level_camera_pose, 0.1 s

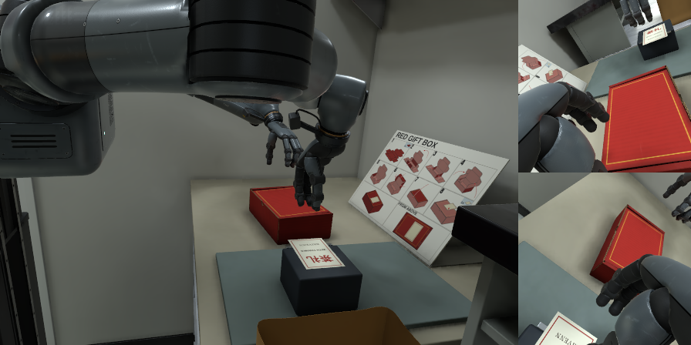R 117 239 641, 4 97 -22, -21 23 95, 43, tips 17 17 123, 26 76 125, 6 77 124, -15 77 121. L 79 257 1041, -2 98 -22, -64 15 75, 80, tips 17 1 124, 28 -95 125, 6 -95 125, -17 -95 121. Base. Camera 1275, 1 27 96, 100 -5 0
R529560410504597478479523595043t500500500i500500500m500500500r500500500 L520564510498598478436515575080t500500500i500500500m500500500r500500500 B500500500

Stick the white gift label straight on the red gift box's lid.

Rt500499500 L522563508495600495451502587079
